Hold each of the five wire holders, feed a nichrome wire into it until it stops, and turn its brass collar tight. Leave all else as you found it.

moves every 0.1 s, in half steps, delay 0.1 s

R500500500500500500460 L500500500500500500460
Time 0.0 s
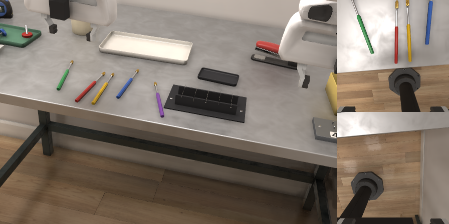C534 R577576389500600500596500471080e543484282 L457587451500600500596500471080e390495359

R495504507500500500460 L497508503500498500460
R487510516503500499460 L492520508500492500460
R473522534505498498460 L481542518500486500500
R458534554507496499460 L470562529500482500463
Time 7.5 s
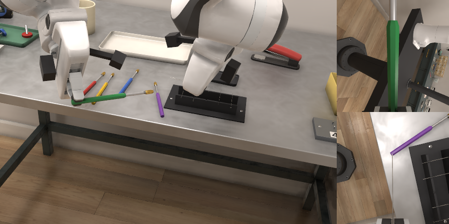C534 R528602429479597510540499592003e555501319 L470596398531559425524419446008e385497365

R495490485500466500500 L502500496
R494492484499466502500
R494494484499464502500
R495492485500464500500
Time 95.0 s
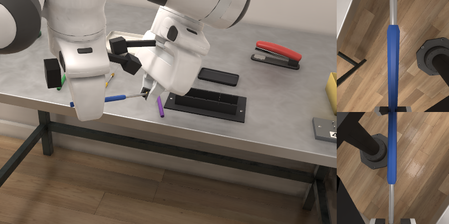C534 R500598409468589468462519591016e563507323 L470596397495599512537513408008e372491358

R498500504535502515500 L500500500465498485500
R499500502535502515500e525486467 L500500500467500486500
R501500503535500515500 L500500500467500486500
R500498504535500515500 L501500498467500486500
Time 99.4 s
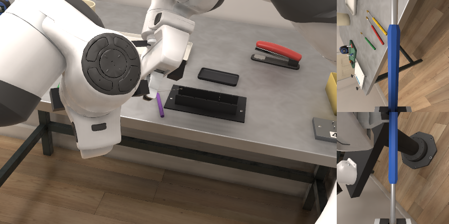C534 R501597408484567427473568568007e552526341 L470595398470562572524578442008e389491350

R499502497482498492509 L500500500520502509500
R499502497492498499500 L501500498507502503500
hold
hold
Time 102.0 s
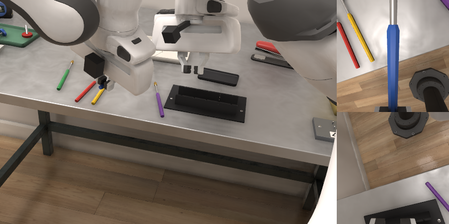C534 R523597437503591458417526550016e550535346 L477605432486598516579521443008e384510381

R566540576522474514500 L517546577489468485500
R561546571523474512500 L513556566491470485500
R553548564523474512500 L512556553492472488500e509564534
R539552547518480510500 L508550532495482491500
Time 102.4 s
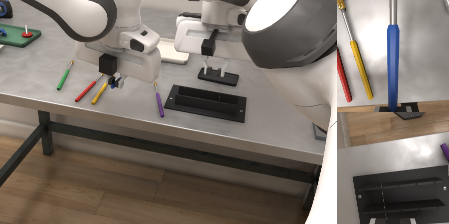C534 R538605453500597474406509533016e551546349 L481615449494600504593507464008e387524390

R523552527511488505500 L505544513
R508534512506496502500 L504526502
R504516506 L503516499501500498514
L500506500501498498500
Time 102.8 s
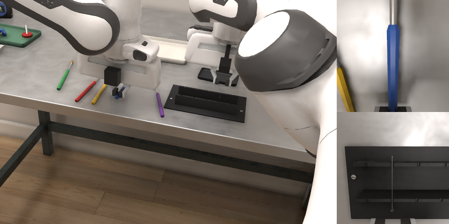C534 R546616462496599484402500520016e551555351 L482626455499600500597501474008e389532394

hold
L500500500
R500500500
hold
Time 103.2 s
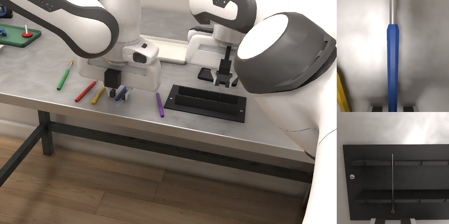C534 R546617462496599485402500521016e551555351 L482627455499600500597501475022e389532394

hold
hold
R500504500500500500496 L500494500
R500508500 L500488500
R500516500 L500478500
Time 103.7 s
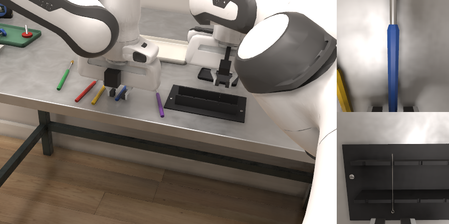C534 R546618462496599485402500521016e551555351 L482626455499600500597501475022e389532394

R500518500 L503474497500498500500
R500518500 L515478489500490500500
R500512500 L533488477500482500500
R500508500 L554494464500474500500
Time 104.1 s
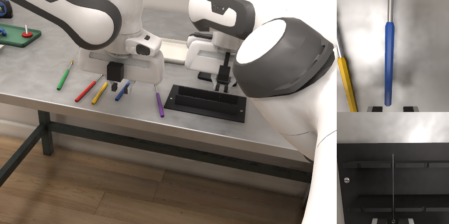C534 R546621462496599485402500521012e551557351 L484621453500600500598500480022e389529393

R500504500 L567498454500470500500e541510489
L570500453500468500500e544512488
L564502457500470500500e542512487
L549500466500478500500
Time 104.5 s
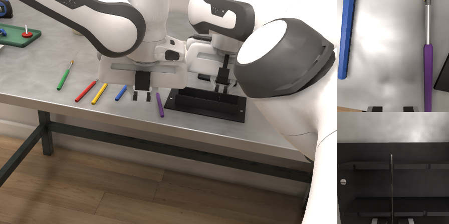C534 R545622462496599485402500521012e551557351 L499621444499600500600501504022e398531390

L528500479500484500500
L509500493
L503500497
hold
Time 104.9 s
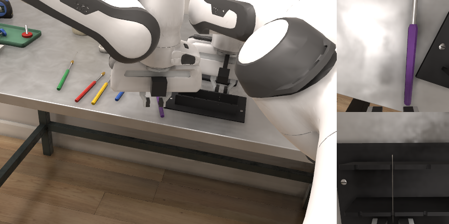C534 R546622462496599485402500521012e551557351 L504621440499600500599501514022e403532388

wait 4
L499500502
hold
hold
hold
R500500500500500500494
hold
hold
hold
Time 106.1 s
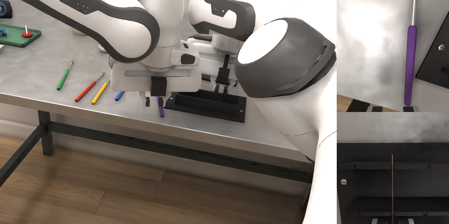C534 R546622462496599485402500521012e551557351 L504621440499600500599501514022e403532388

hold
hold
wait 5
L501500498
hold
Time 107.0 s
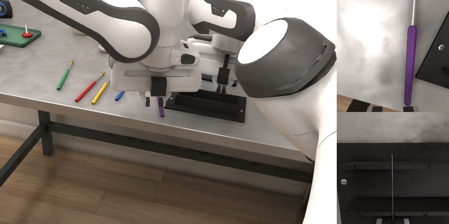C534 R546622462496599485402500521003e551557351 L504621440499600500599501514022e403532388

hold
hold
R500496500
R500490500
R500480500
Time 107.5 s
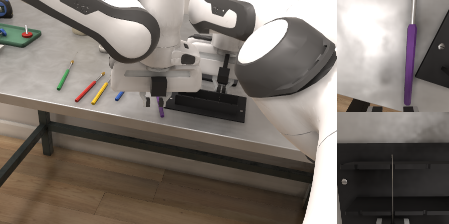C534 R546622462496599485402500521003e551557351 L504621440499600500599501514022e403532388

R502472501
R507464499 L506500502
R514460497 L512500503
R523462497 L517500501
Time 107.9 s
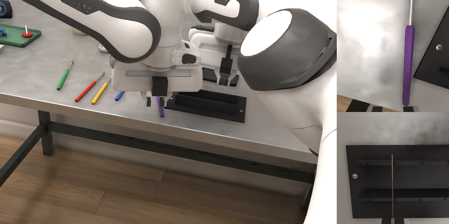C534 R547615462496599485402500521003e552554350 L505621440500600500599501514022e403533388

R526470496 L521502502
R529480493 L518506503
R531488494 L510512502
R523492497 L502520501
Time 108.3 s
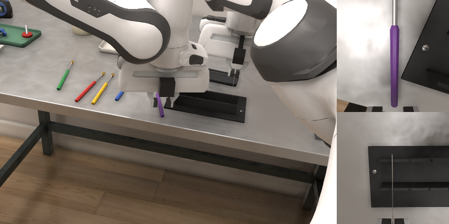C534 R553609461496599485402500521003e555550349 L509622441499600500599501514022e407536388

R514498497 L500526500
R507500499 L499522502501498498500
L502514501
L500506500500500500500
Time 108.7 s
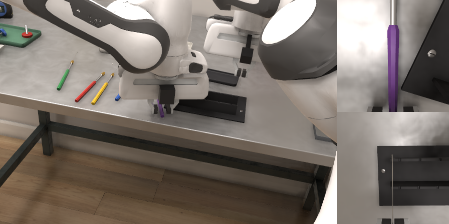C534 R556608460496599485402500521003e557549349 L509626441500600500599500514022e408538388

hold
hold
R502500501 L500500500500500500478
hold
hold
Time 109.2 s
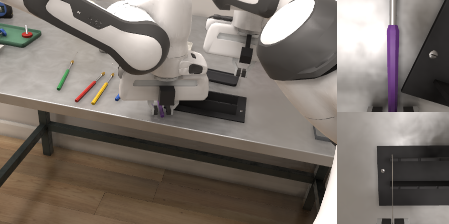C534 R556608460496599485402500521003e556549349 L509627441500600500599500514022e408539388

hold
hold
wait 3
L500490500
R500498500 L498478499
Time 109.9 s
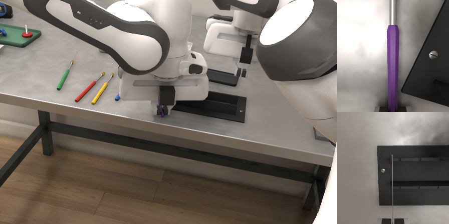C534 R556608460496599485402500521003e556550349 L509627441500600500599500514008e408539388

R498494499 L497458497499504497500
R498490499502502501500 L494442493496508494500
R493488491502508501500 L485430483492516488500e452458506
R488484482500516500500e536460482 L478430471490524483500
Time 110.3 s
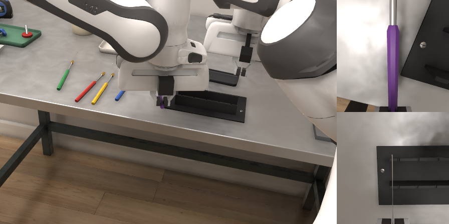C534 R555607460496599485402499522003e557548348 L508618440502600499599498511008e405533388

R471484466500526500500 L470436468487528479500
R462484451500534500500 L470446463485528479500
R458484441500538500500 L466464462485528479500
R454486439501538503500 L466480462485530479500
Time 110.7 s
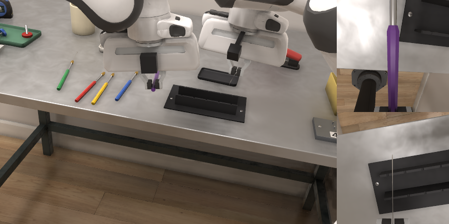C534 R550604453494599486408500540003e566536342 L503604433516598490598483492008e390523389

R457488438501538503500 L468490463485530479500
R455488437499538502500 L468492463485528479500e434514518
R452488439499538502500 L466494462484528480500
R454488439499538502500 L466494462485530479500
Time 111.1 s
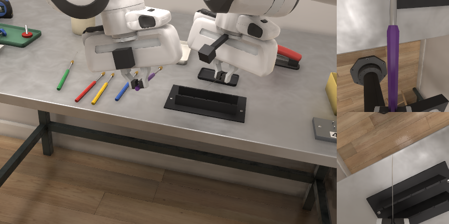C534 R541602441491599489422500563003e571520331 L496601425526594478591468474008e375522392

R454488439499536502500e499452456 L467492460485530479500
R453488441499536502500 L466492462485528479500
R454492444499536502500 L468492463485528479500
R457492452499532502500 L466492462485530479500
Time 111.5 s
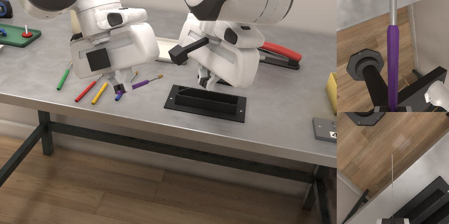C534 R530599427488599492443500582003e570508321 L489599417534586462577451459008e362527395

R468496467499522502500 L466494462485530479500
R481498483499510502500 L465494459484530480500e454546511
R492498494 L466492462484530480500e457548510
R496498498498500499500 L465492464485530479500
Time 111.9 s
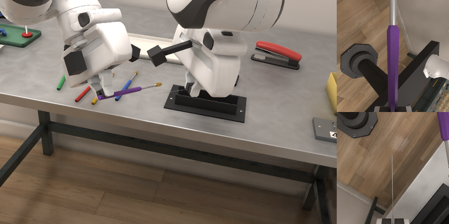C534 R522598418486599495463499593003e566502316 L480598407537574444554434448008e351535397

L466492462485530479500
L469494465486528481500
L478496475489522485500
L485496483492516488500
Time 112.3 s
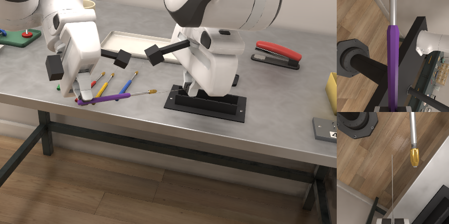C534 R521597418486599495463500593003e566502316 L473596399534562429530422446008e343544398

L492498492496510494500
hold
hold
hold
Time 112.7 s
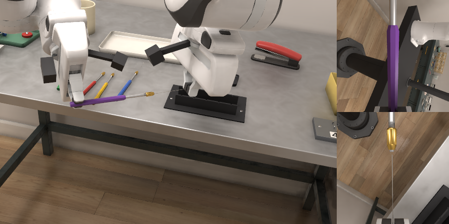C534 R521597418486599495463500593003e566502316 L471595397531558424521418446008e342547398

hold
R501500498
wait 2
R498500499
R496500498
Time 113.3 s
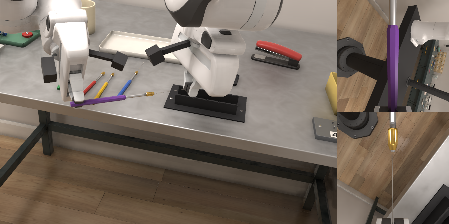C534 R521597417486599495463500593003e566502316 L471595397531558424522418446008e342547398

R494500498
hold
R498500499
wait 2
R496500498
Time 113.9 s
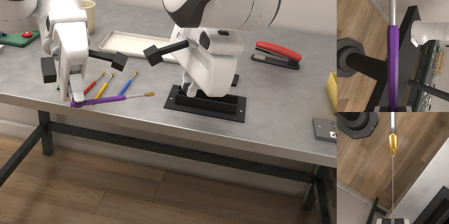C534 R520597417486599495463500593003e565502316 L471595397531558424522418446008e342547398

R494500498
R493500497
R493500497
R493500497
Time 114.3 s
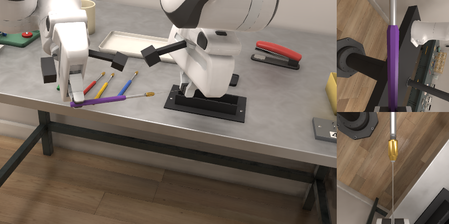C534 R519598417486599495463500593003e565501316 L471595397531558424522418446008e342547398

R492500499
hold
R498500499500500500497
hold
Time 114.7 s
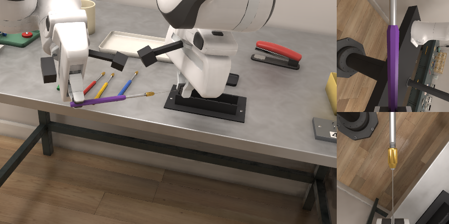C534 R518598416486599495463500593003e565501316 L471595397531558424522418446008e342547398

R498500499
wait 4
R500500500500500500514
hold
hold
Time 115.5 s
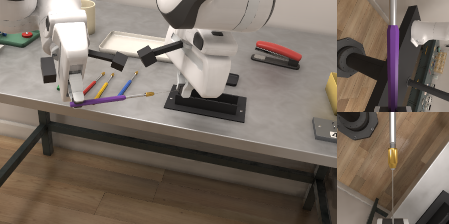C534 R518598416486599495463500593002e565501316 L471595397531558424522418446008e342547398

hold
hold
hold
R498500499504500502500
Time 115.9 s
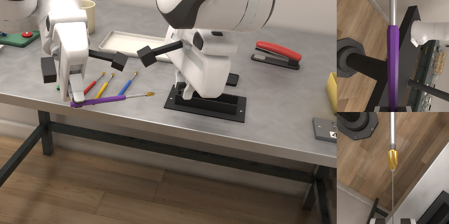C534 R518598416486599495463500593016e565501316 L471595397531558424522418446008e342547398

R494500498508500506500
R488500497512498512500
R480502496518496519500
R474502494521496522500
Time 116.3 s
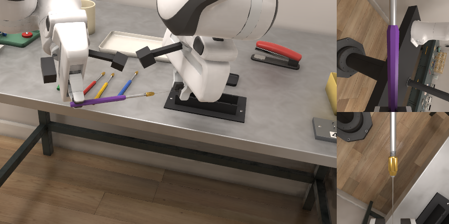C534 R516598416480598502462490592016e565500314 L471595397531558424522418447008e342547398

R472500490523496523500
R470500489525496524500
R470500489525494524500
R471502492522494525500
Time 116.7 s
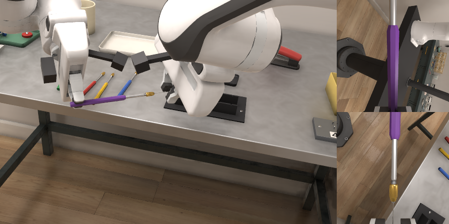C534 R509597413463591519462467587016e571500310 L471595397531558424522418446008e342547398

R471502492522496525500
R472500490523496523500
R472500490523496523500
R476500494519496521500
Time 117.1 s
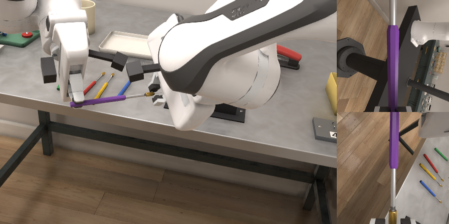C534 R503597412449580531466448579016e580505310 L471595397531558424522418446008e342547398

R484500496515496515500
R492500499509498508500
hold
R498500499499500502500
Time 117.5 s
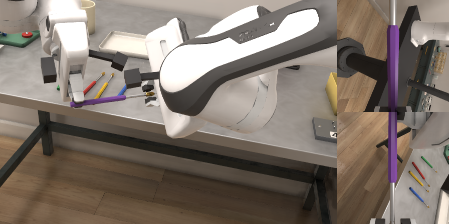C534 R500597411440569539471435571016e586512312 L471595397531558424522418446008e342547398

hold
R500500500500500500484
hold
hold
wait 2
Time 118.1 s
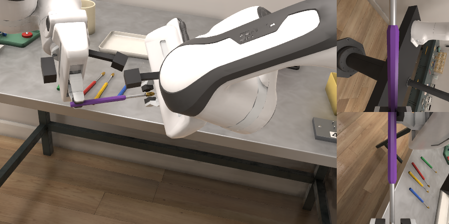C534 R500597411439569539472435571016e587512312 L471595397531558424522418446008e342547398

hold
hold
hold
R501502498487500495500 L500500500515500506500
R501504498472500488500 L500500500529500512500
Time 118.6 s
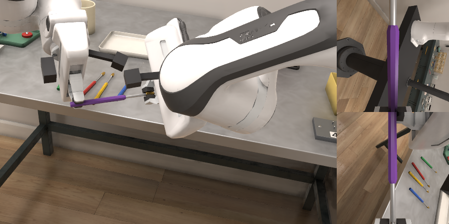C534 R500597411439569539472435571007e587512312 L471595397531558424522418446008e342547398

R502502496469500487500 L500498500535500515500e511442485
R501502498469500487500 L499500502536500513500e513444484
R501500498469500487500 L499500502536502513500e515442480
R501500498471500488500 L500500500535502515500e520440478
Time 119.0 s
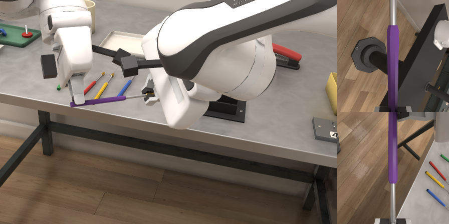C534 R500598410447583518466459585007e582508312 L471596397523580444530440426008e344534395

R501502498471500488500 L500500500535500515500e522442474
R502500496471502486500 L500500500535500515500
R502498496471500486500 L499500502535502515500
R501500498471500488500 L499500502535502515500
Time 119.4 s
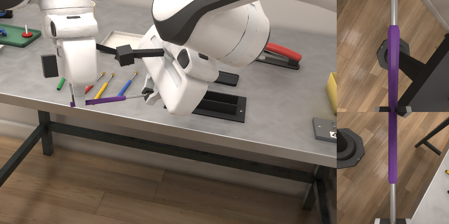C534 R500598409455589498463484592007e576506314 L471596397514594469536466413008e349521389

R501500498471500488500 L499500502533500514500
R502500496471500488500 L500500500533500514500
R502500496469500487500 L500500500535500515500
R501500498469500487500 L499500502535500515500
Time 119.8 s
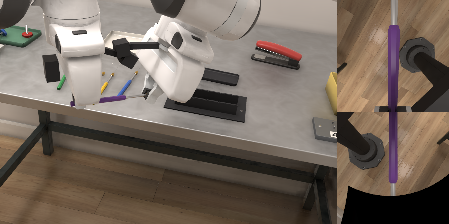C534 R500598409464590476463510592007e571508320 L471596397503600496538495408008e356509381

R501500498471500486500 L499500502533500514500e538462462
R502500496471500486500 L499500502533500514500e538466462
R502500496471500488500 L497500501535500515500e542466457
R500500496469500487500 L497500501535500515500
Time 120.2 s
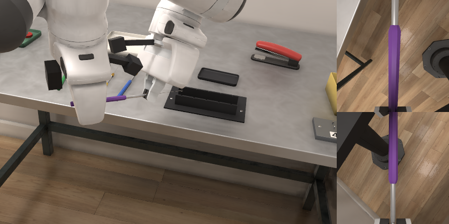C534 R501598408472586457465532588007e565513329 L471596398493598519537520409008e365499372

R501500498469500487500 L499500502535500515500
R501500498469500487500 L499500502534500512500
R501500498471500488500 L500500500534500512500
R499500497471500488500 L497500501536500513500
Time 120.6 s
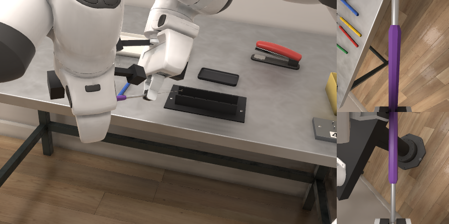C534 R501597408481574435470558576007e559522338 L470596398481586548532551420008e375493361

R501500498468498489500 L500498500536500513500
R501500498470498489510 L500496500532500511500
R501502498482500492509 L500498500519502506500
hold
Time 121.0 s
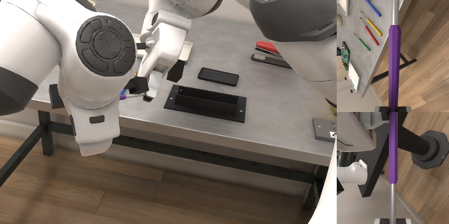C534 R501597407487559421476576561007e550535345 L470595398473569567526572436008e385492356

hold
hold
hold
R499500502504500502500 L500502500498500499500
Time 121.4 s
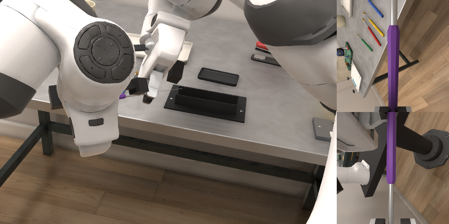C534 R501597407487559420476577560016e549536346 L470595398474568568526573437008e385492355

R499500502515500506500 L500502500486498496500e485500509
R499500502528500512500 L501502498472500490500e469498511
R499500502534500512500 L500500500467500486500e461498514
R499502502536500513500 L500502500465498485500
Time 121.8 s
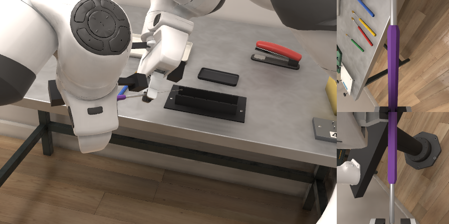C534 R501597407484568429472566570016e554530343 L470595398477578558529562427008e382492356

R500502504535502515500 L500502500465498485500
R500500504535502515500 L500500500465500485500
R498500504537500516500 L500500500467500486500
R498500504537500516500 L500502500466500488500
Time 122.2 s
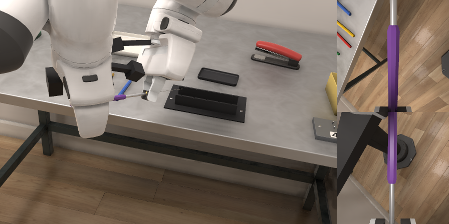C534 R501598408476582449466542584016e561518334 L470595398487593535535537414008e373493363

R501500503535502515500e533464453 L501502498464500487500
R501500503535502515500 L500502500465500485500
R499500502535502515500 L500500500467500486500
R498500504535502515500 L501500498466500488500e461544546
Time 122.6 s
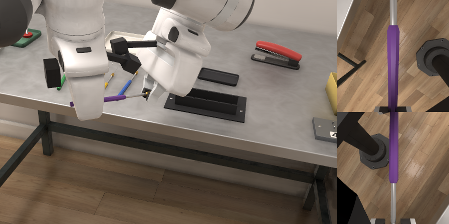C534 R500598409466590472463514592016e568510324 L470596397497600509537509408008e363500373

R498500504535500515500 L500500500466498488500e461548546
R500500504533500514500 L500502500467498486500
R499498502533502514500 L501500498467500486500
R498500504535502515500 L500500500466500488500
